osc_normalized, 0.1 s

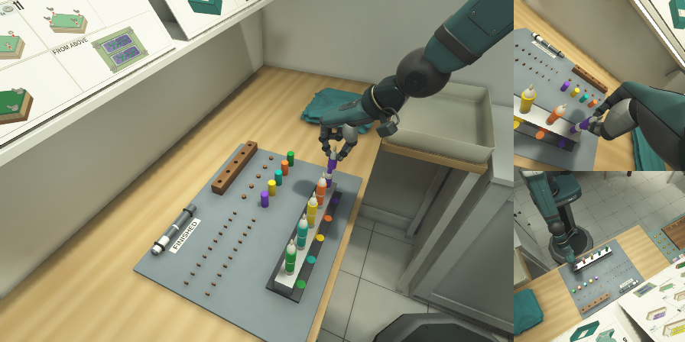R 546 -60 963, 0 0 -100, 99 -16 0, 4, tips 15 32 124, 16 57 125, 7 45 63. Camera 434 451 1383, 38 -62 -68, -87 -49 -4

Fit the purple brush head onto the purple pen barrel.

[0.009, 0.003, -0.035, -0.001, 0.000, 0.006, 1.00, 0.003, 0.007, -0.003, 0.001, -0.009, -0.006, 0.000, 0.000, 0.000]
